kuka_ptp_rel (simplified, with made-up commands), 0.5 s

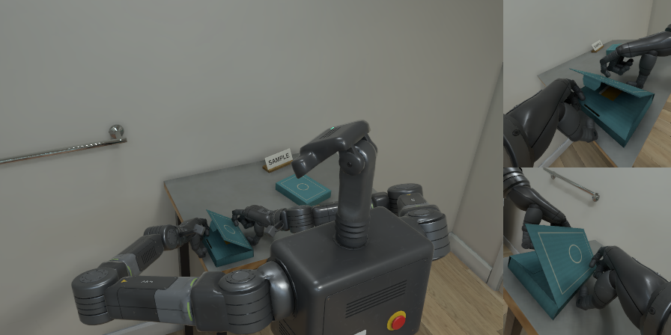R joints 66 38 -87 110 5 -45 84, 525 -15 24, 33 35 -88, 85 29 43, 27, tips 16 18 106, 16 76 108, 6 43 74, -10 40 66, -21 39 60. L joints 74 49 -90 94 97 -20 6, 531 94 19, -5 -51 -86, -84 49 -24, 26, tips 16 -18 107, 16 -75 108, 6 -44 75, -10 -40 66, -21 -39 59. Torso joints 243. Base. Camera -581 545 1073, 74 -39 -55, -45 -89 3

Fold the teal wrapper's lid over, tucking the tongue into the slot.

R: PTP_REL {A1 7.10, A2 1.29, A3 -6.50, A4 -3.62, A5 9.46, A6 14.20, A7 -9.49}
R: GRIP(26.7)
L: PTP_REL {A1 -3.18, A2 2.56, A3 1.56, A4 5.78, A5 -35.95, A6 3.94, A7 36.98}
L: SET_index({index_x 0.2, index_y -2.4, index_z -0.2})
